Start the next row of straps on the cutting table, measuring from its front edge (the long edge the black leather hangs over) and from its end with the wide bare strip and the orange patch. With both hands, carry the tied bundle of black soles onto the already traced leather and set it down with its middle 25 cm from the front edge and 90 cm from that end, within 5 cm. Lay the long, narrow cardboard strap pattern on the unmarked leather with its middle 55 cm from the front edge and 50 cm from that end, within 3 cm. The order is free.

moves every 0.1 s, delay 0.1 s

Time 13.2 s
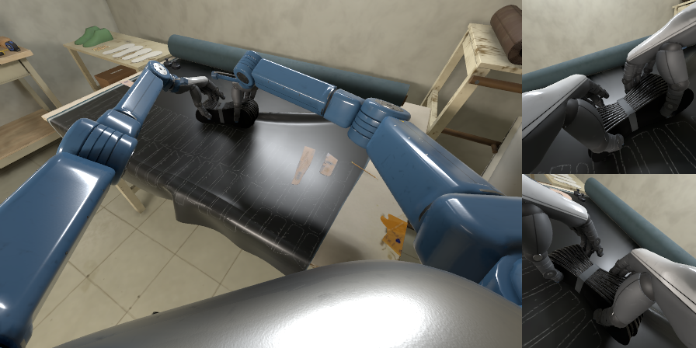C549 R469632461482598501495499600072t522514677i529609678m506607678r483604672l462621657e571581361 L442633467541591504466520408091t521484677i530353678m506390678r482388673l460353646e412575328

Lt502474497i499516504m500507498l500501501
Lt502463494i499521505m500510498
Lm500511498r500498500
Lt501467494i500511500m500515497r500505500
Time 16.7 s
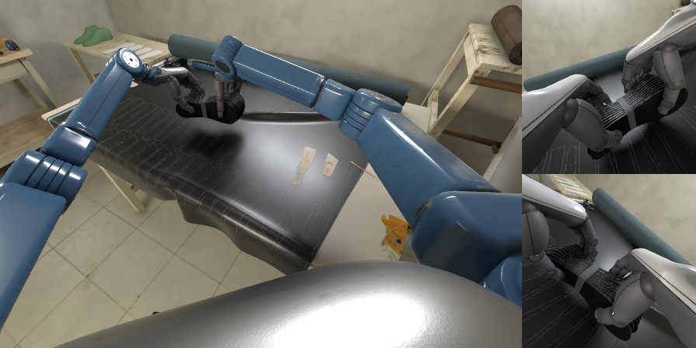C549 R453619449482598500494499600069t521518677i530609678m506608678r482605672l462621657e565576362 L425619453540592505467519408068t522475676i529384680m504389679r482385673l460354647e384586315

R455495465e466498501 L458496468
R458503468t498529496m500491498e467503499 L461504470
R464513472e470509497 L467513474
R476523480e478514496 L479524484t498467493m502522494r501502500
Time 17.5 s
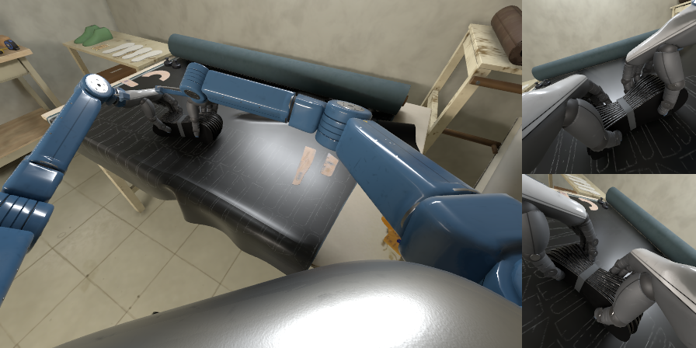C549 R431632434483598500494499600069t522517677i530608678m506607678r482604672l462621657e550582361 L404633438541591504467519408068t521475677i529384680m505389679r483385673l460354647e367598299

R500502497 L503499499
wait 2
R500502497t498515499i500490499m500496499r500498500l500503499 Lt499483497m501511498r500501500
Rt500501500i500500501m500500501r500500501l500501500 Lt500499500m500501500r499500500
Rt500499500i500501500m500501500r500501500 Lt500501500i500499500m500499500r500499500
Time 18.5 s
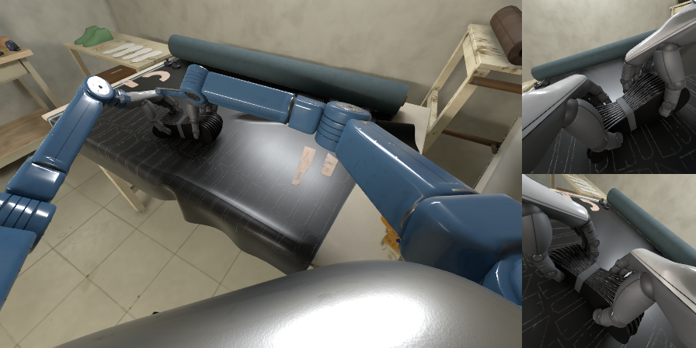C549 R431632434483598500493499600076t523513677i530612678m506609678r482606672l462622657e549583361 L404633438541591504466520408074t521480677i529383680m505387679r483384673l460354647e367599300

Rt498496500i500509500m500512500r501512501l500510497 Lt499509499i500484499m501487499r500492500l500499500
Rt498493499i500513500m500516499r501520500l499519493 Lt499516499i500481499m501486499r500490500l500499499
Rt498490499i500512500m500514500l500515495 Lt499521499i501480497m501487499r499489500
Rt498487499i500510500m500510500r500512500l499516493 Lt500515500i501486497m500490500r499489500l500498499
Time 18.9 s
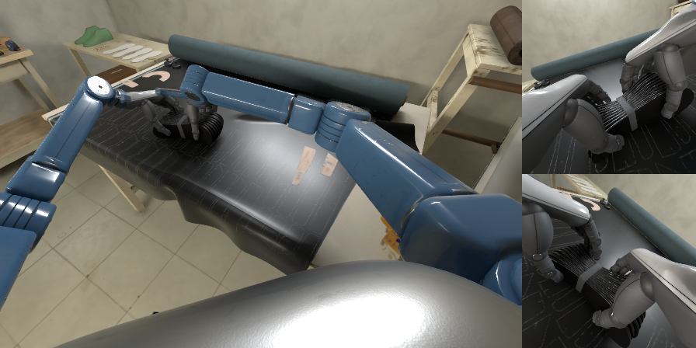C549 R431633434483598499492500600091t522508677i530621678m506621678r482619673l462627655e549583361 L404633438541591504466520408096t521489676i529367680m505375678r483376673l460355647e367599300

Rt499487499i500509500m500508500r500509500 Lt500509500i501491498m500491500r500490500
Rt499486499i500509500m500509500r500510500l498511495
Rt499489499r500507500
hold
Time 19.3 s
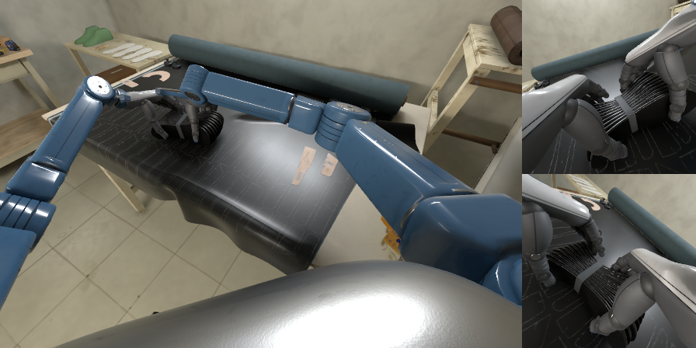C549 R431633433483598499492500600120t521492676i530634678m506633678r482634672l461644648e549583361 L404633438541591504466520408125t521505676i530352677m505364678r483363673l460353646e367599300

Rt499500500i500501500 Lt501499500
R503497500t499499500i500505500m500505500r500505500 L502496499t501504501i500499500m500495500r500494500
R503493500t499496499i500509500m500509500r500508500 L502493499t500508500m500491500r500491500
R502484500t499495498i500505501m500511500r500509500 L502483499t500510499m500489500r500489499
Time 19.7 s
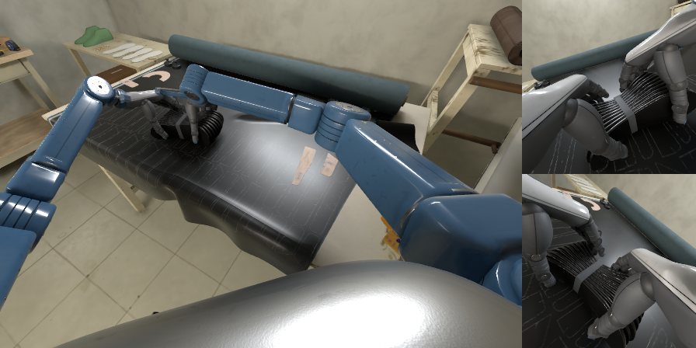C549 R431633433483599499493500600132t522485675i530638678m506638678r482639673l460646647e549582361 L404633438541591504466520408127t521506677i530352677m505362678r483362673l460353646e367599300

R502471500t498498499i500506499m500508500r500507500 L501470499m500492500
R502457500t499502500e496480504 L501457499
R501447499t500503502r500502500e493474505 L501448498
R501443499t501503502e491471505 L502444498
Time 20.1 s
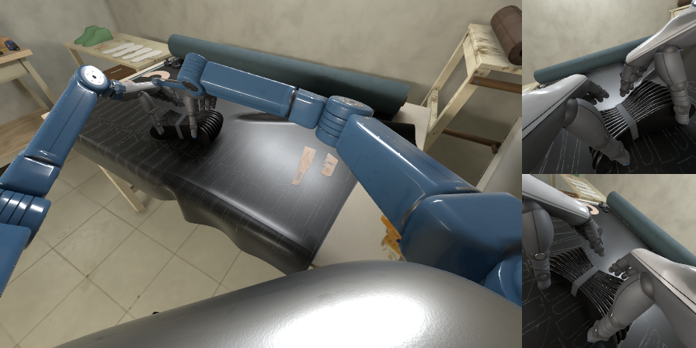C549 R431623433483598499492500600136t521481673i530647677m506649678r482649673l460646647e550578362 L404623438541591505466520408136t521515675i530353677m505351678r483351672l460353646e366595300

R501442498e490472504 L502442498
R501447499e490473503 L502447498
R501454499 L502453499
R501468500 L502467499
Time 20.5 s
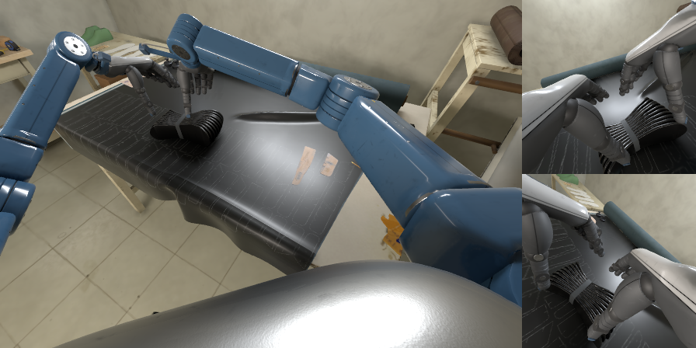C549 R431601433482598499492499600136t521484675i530648677m506649678r482650673l460646647e548566364 L404601438541591505466520408136t521515675i530353677m505351678r483351672l460353646e364584303

R501484499 L502484499
R501496499
hold
L501499499
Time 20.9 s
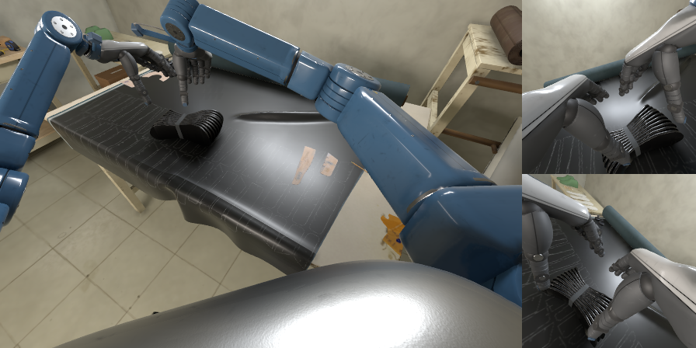C549 R431592434483598499492500600136t521484675i530648677m506649678r482650673l460646647e547562364 L404593438541591504466520408136t521515675i530353677m505351678r483351672l460353646e364580305

hold
hold
L502498499
R503498499 L503498500
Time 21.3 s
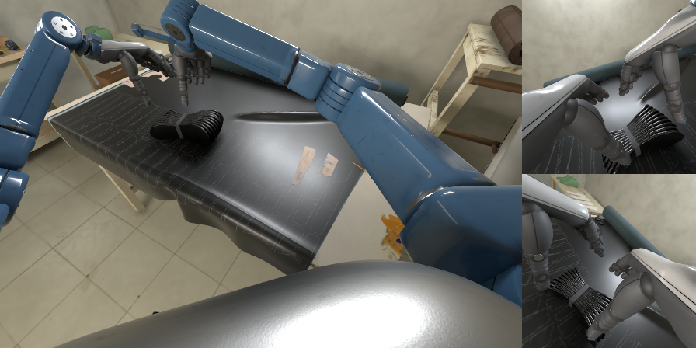C549 R431593433483598499492500600136t521484675i530648677m506649678r482650673l460646647e547562364 L404593438541591504466520408136t521515675i530353677m505351678r483351672l460353646e364580305

hold
hold
hold
R501499498
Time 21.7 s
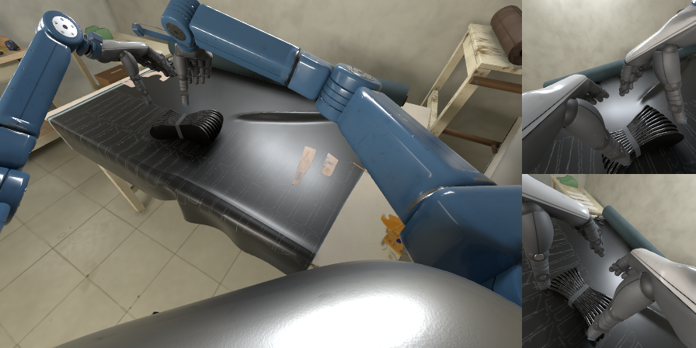C549 R431592433483598499492500600136t521484675i530648677m506649678r482650673l460646647e547562364 L404593438541591504466520408136t521515675i530353677m505351678r483351672l460353646e364580305

Ri499501500m500493500r500499500
Ri496501499m500459493r500475501l501493504
Ri493500499m501424464r501432485l503458507
Ri493501499m502426440r503412443l509417483
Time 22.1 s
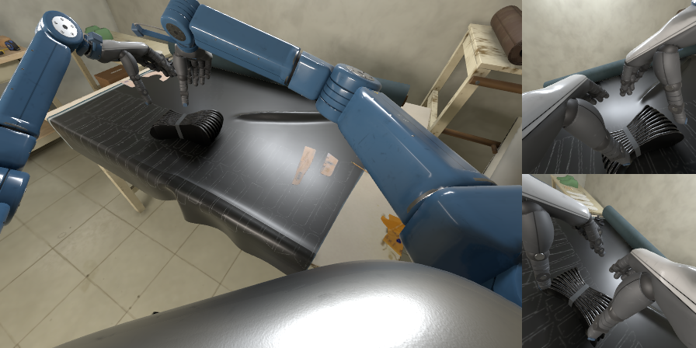C549 R431593433483598499492500600129t522484675i527646678m506622675r482634674l461640649e547562364 L404593438541591504466520408136t521515675i530353677m505351678r483351672l460353646e364580305

Rm504458438r503439428l509420443
Rm502487462r502477446l506458435
Rm501499486r501498474l501493460
Rm500499496l500502484
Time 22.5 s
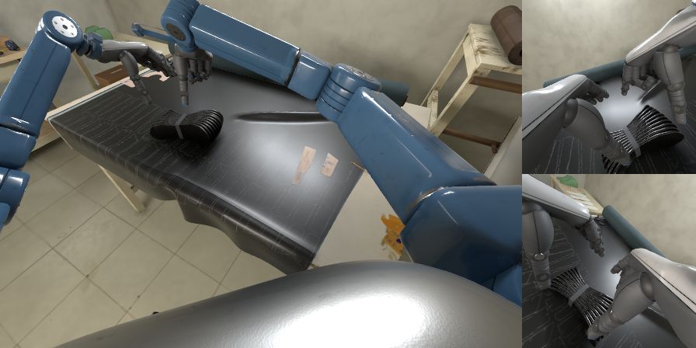C549 R431593433483598499492500600099t522484675i522646677m509562608r485557602l469554594e547562364 L404593438541591504466520408136t521515675i530353677m505351678r483351672l460353646e364580305

Rr501500494
Rt500503501i500499500r500500497l501500495
R508499496500498500500t500509501i500496501
R519500492500496499500t500513502i500493501
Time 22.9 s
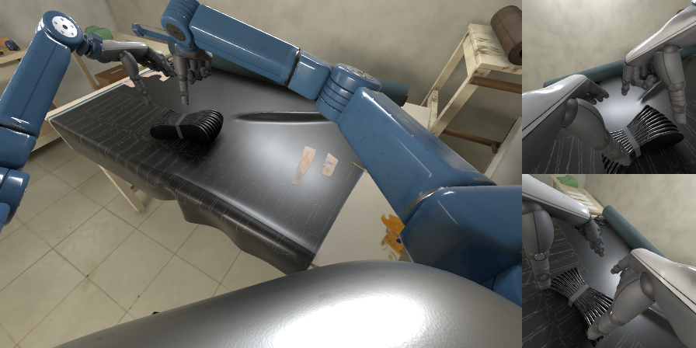C549 R431593433483598499492500600096t521485675i522644678m509562606r486557594l470555585e547562364 L404593438541591504466520408136t521515675i530353677m505351678r483351672l460353646e364580305

R533502488501493499500t500513501i500494500
R544503484501490499500t499511500i499494499
R551505482500488499500t499511500i499495498e554509497
R554505481500487498500t500510500i500494499
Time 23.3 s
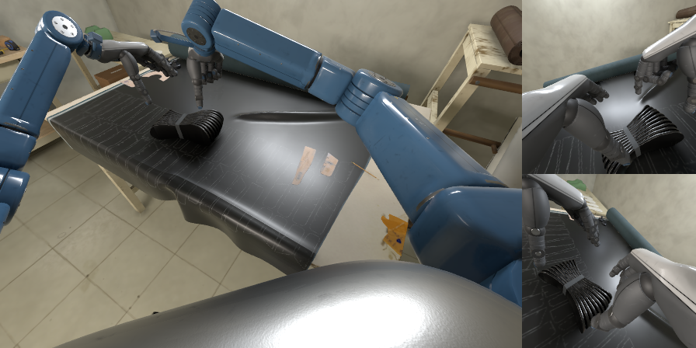C549 R444594428484599499481498598074t521502677i521633679m509562606r486557594l470555585e561565364 L405593438541591504466520408136t521515675i530353677m505351678r483351672l460353646e365580305

R554504480500487498500t500511500i500493500
R553505479500487498500t500510500i500491500
R553505479499487498500t500509500i500490500
R553505480499487498500t501508497i500490499
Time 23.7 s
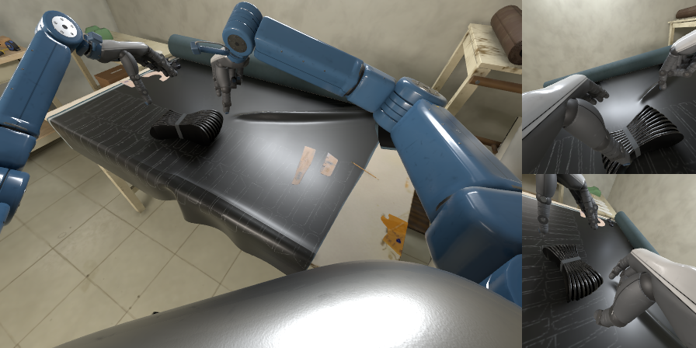C549 R465596420487599499464496593056t521515677i521623678m509562606r486557594l470555585e585568361 L404592438541591504466520408136t521515675i530353677m505351678r483351672l460353646e364580305

R553505480500487498500t500508492i500490497e553502480
R553504480500487498500t501503497i500493496
R553504479500487498500t500501499i500495495
R553505479499487498500t500497505i500497495
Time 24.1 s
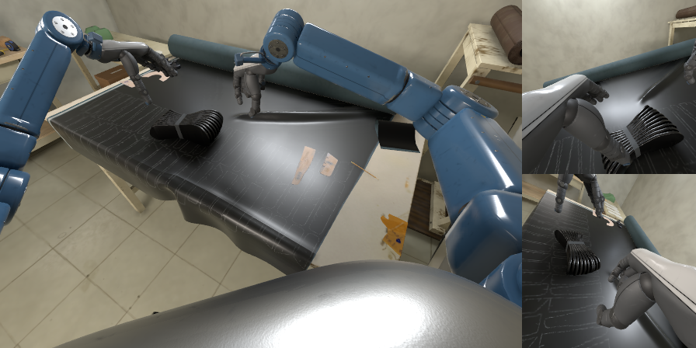C549 R486598413490600499448496586043t522522672i521611675m509562606r486557594l470555585e607570352 L404592439541591504466520408136t521515675i530353677m505351678r483351672l460353646e364580305

R553505480499487498500 L500499498
R552505480500487498500t500499501
R552506480500487498500t500503495
R552509479500488498500t500504499i500498500m500500499
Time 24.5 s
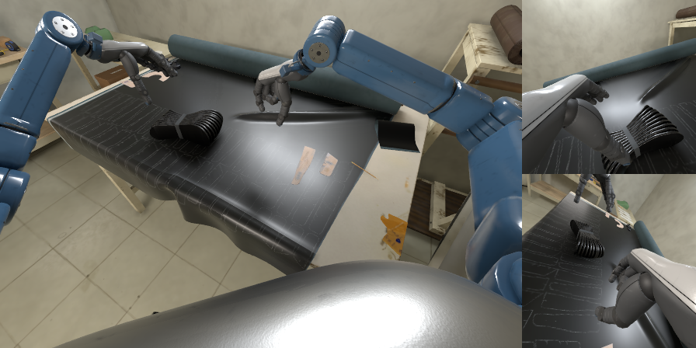C549 R507601405493600499434496575043t522521675i521608671m509562606r486557594l470555585e627570340 L404593439541591504466520408136t521515675i530353677m505351678r483351672l460353646e364580305

R550515480500488498500t500507501i501493499m500500496r500501497l500501497
R547523481500487498500t500500499i500501500m501500500r500501500l501500500e534496465
R541531484500487498500t499500495m500500501r500500501l500500501
R536538486500487499500t498497495
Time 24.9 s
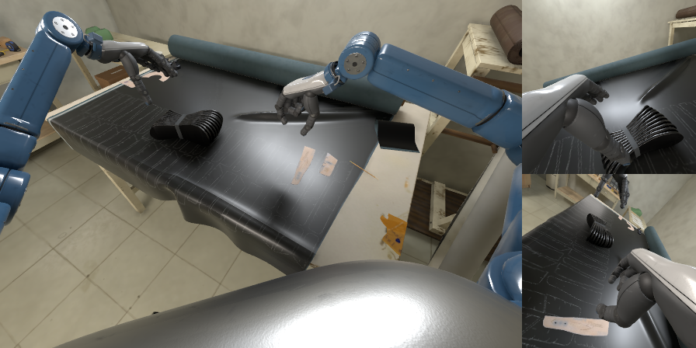C549 R526608398496600500422497562037t522525674i522606670m509562604r486557593l470556584e644569325 L404593439541591504466520408136t521515675i530353677m505351678r483351672l460353646e364580306

R528545488500488498500t499499497
R522547491500489498500
R513541493500490498500
R508532495500492499500
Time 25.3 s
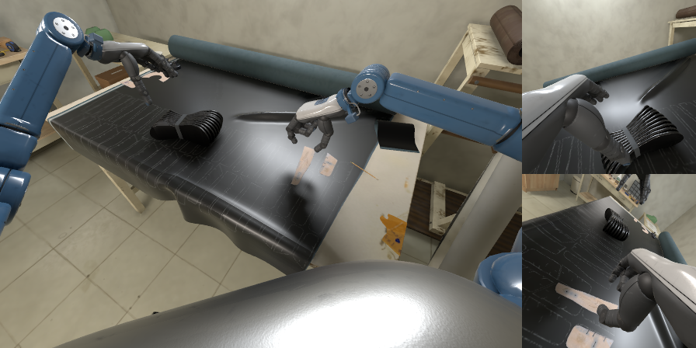C549 R537626394499600500412499548040t521524669i521609671m509562605r486557594l469556585e651570314 L404593439541591504466520408136t521515675i530353677m505351678r483351672l460353646e364580306

R503519497
R501508498500498500500
hold
hold
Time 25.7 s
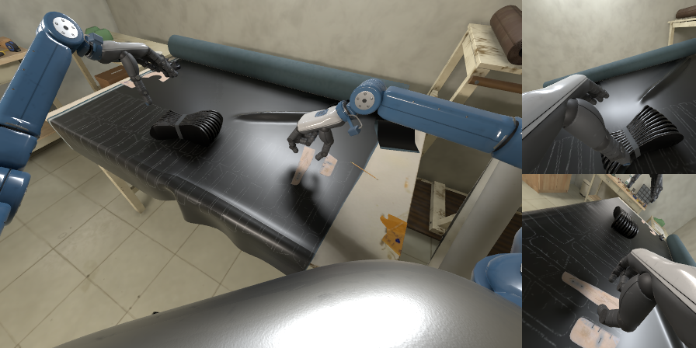C549 R539634393499600500409499542040t521524669i521609671m509562605r486557594l469556585e652572313 L404593439541591504466520408136t521515675i530353677m505351678r483351672l460353646e364580306

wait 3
R498499499
R497499499
hold
hold
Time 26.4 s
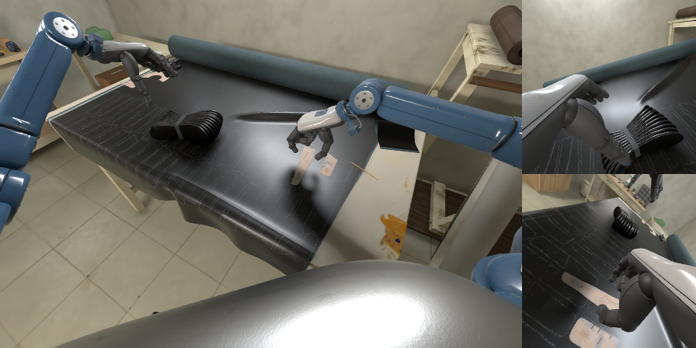C549 R538634393499600500410499543040t521524669i521609671m509562605r486557594l469556585e652572313 L404593439541591504466520408136t521515675i530353677m505351678r483351672l460353646e364580306

hold
R499507498
R499515498500501500500
R498523497
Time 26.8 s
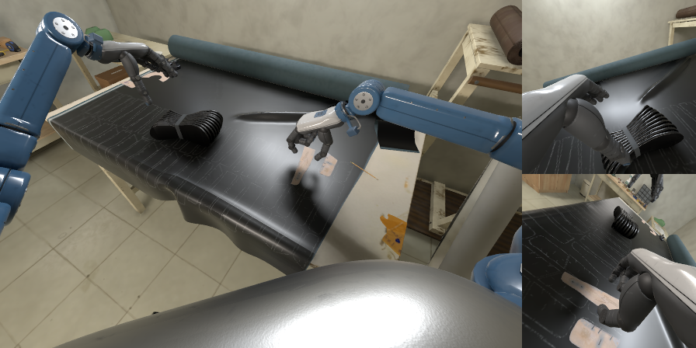C549 R538635393499600500410499543040t521524669i521609671m509562605r486557594l469556585e652572313 L404593439541591504466520408136t521515675i530353677m505351678r483351672l460353646e364580306

R499523498
R499519498
R499512498
R499507496501500500500
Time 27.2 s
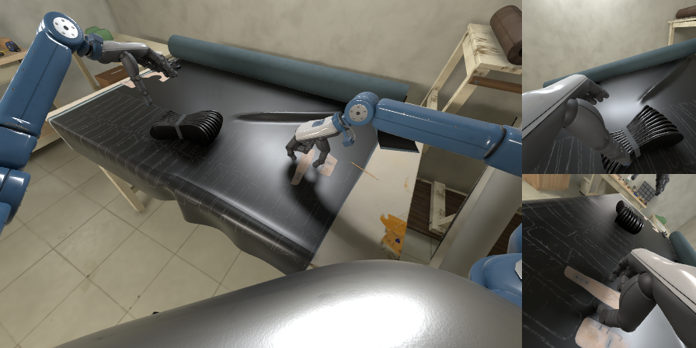C549 R538643393499600500410500544040t521524669i521609671m509562605r486557594l469556585e651575313 L404593439541591504466520408136t521515675i530353677m505351678r483351672l460353646e364580306

R500507494
R501507491
R502507487500498501500t502498501
R503507484
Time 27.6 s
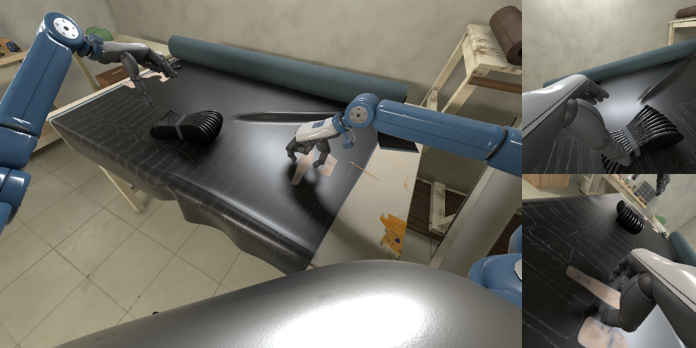C549 R538643392500600501410499543038t518526668i521610670m509562605r486557594l469556585e652575313 L404593439541591504466520408136t521515675i530353677m505351678r483351672l460353646e364580306

R504507482499498500500t505496502i501499501
R504507482t506495502i501498501
R504507482499498500500t506494502
R504507483
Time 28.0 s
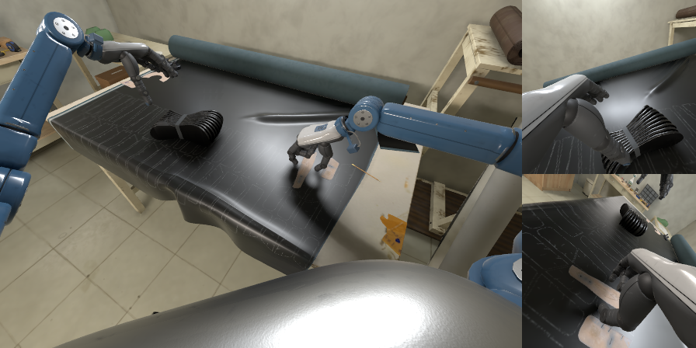C549 R540643387500600501409499541038t520527669i521610671m509562605r486557594l470556585e654573310 L404593439541591504466520408136t521515675i530353677m505351678r483351672l460353646e364580306

R504507484499498500500t505493501i501497500
R503507486
R503507489t504492502
R502507492t504492502i501497500
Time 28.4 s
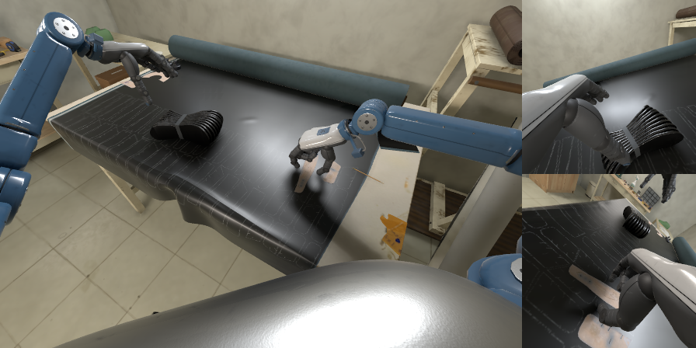C549 R541643383500600501408499539038t521526669i521610671m509562605r486557594l470556585e656571307 L404593439541591504466520408136t521515675i530353677m505351678r483351672l460353646e364580306

R502507494
Rt505491502i501496500
Rt505490502
hold
Rt505490501i501496499
Rt505490501
Rt505490501
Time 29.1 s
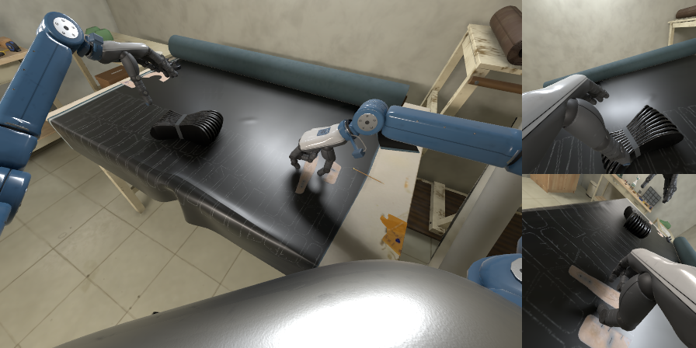C549 R541643382500600501408500539039t521525669i521609671m509562605r486557594l470556585e657571306 L404593439541591504466520408136t521515675i530353677m505351678r483351672l460353646e364580306

R502507495
hold
R502505495t505492501i500496500
R501500496t505493501
R501494497t505494500e499497503
R500490499500500501500t503497500
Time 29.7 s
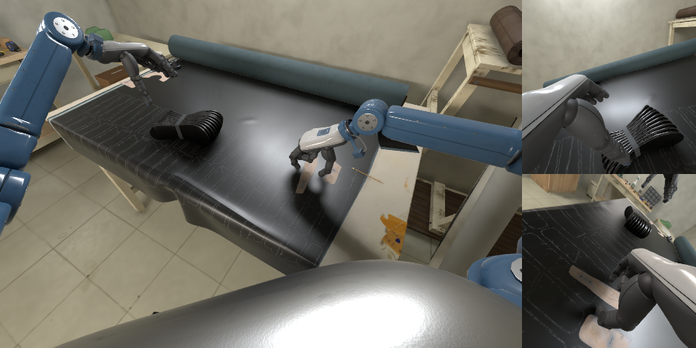C549 R541643381500600500408500539044t524520669i521609671m509562605r486557594l469556585e657571306 L404593439541591504466520408136t521515675i530353677m505351678r483351672l460353646e364580306

R498487501t498506495i500498496
R497490501500501501500t497512489i501498491 Le503496503
R498494501500502500500t498511489i501499491 L499499498
Rt499507490i501498491
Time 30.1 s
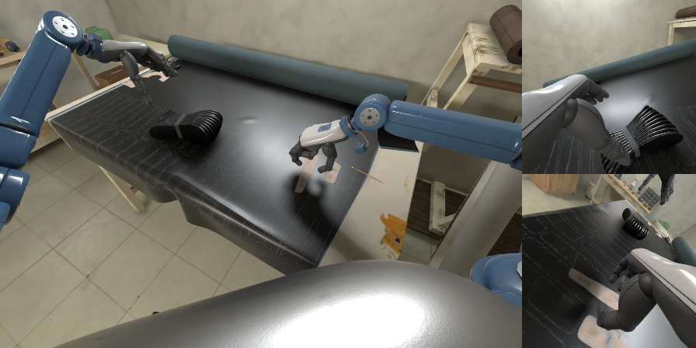C549 R540639382499600500408499540034t523527662i522603664m509562605r486557594l470556585e657569306 L404593439541591504466519408136t521515675i530353677m505351678r483351672l460353646e364580306

R499498500t499504500i500498500r500500499l501500499
Rt499499502i500500499l501500500
Rt500501501i500499499
Rt501506499i502493496m500500497r500501497l500500498 L499499498
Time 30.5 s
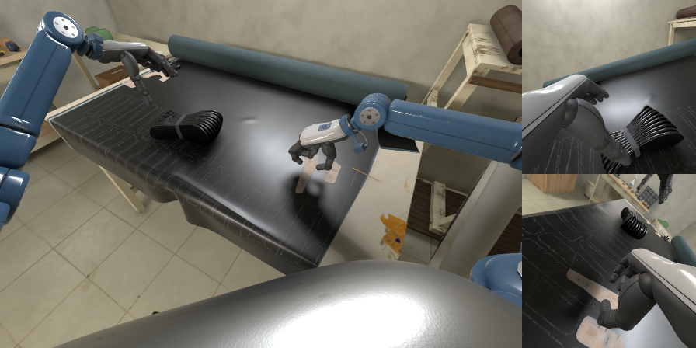C549 R540639382499600500409499541029t522531659i523602660m509562605r486557593l470556584e657569307 L404593439541591504466520408136t521515675i530353677m505351678r483351672l460353646e364580306

Rt500499499i500500499m500500499r500500499l500500499
Rt500501499i500499500m500500501r500500501l500499500
Rt500497497i499503499l500500501
R499501499
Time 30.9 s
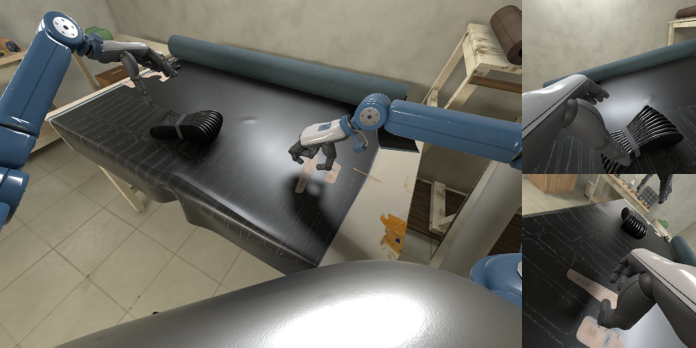C549 R540639382499600500409499541027t522533657i523600658m509562605r486557593l470555584e657569306 L404593439541591504466520408136t521515675i530353677m505351678r483351672l460353646e364580306

R499506502500501500500t501499498
R498512504
R499516504500502500500
R499517501
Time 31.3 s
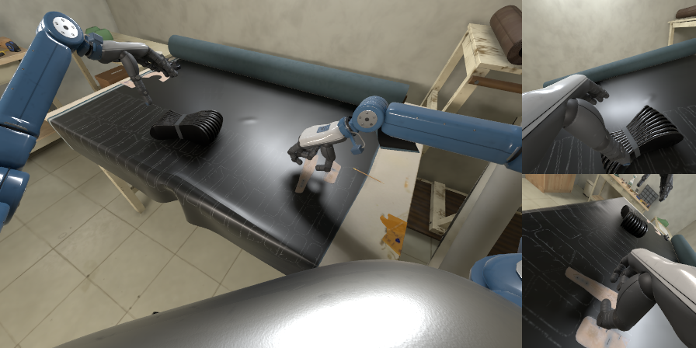C549 R540643384499600500409499541028t523532654i523601656m509562606r486557594l469556584e656570307 L404593439541591504466520408136t521515675i530353677m505351678r483351672l460353646e364580306

R500514499
R499509498
hold
R500503498i500501501
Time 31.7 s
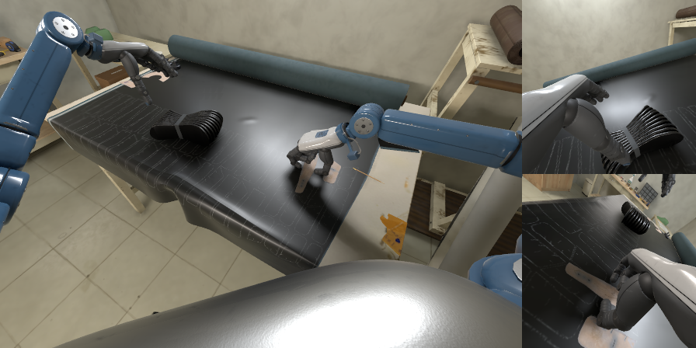C549 R540647384499600500409499543028t523532654i523600656m509562606r486557594l469556584e655572308 L404593439541591504466520408136t521515675i530353677m505351678r483351672l460353646e363580306

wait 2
Rt501503501
Rt501507501i500497501
Ri500496501 L499499499
hold
